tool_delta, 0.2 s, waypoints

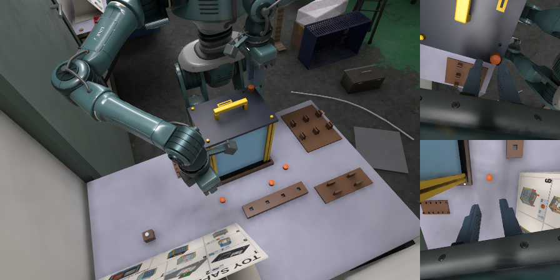R -63 598 286, 12 99 8, 53 1 -85, 30. L 78 484 549, -1 100 0, -43 0 90, 24. Base. Camera 768, -8 81 58, 100 10 0

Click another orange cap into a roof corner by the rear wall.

R514500552501509489500 L490468502500500470500 B500500500
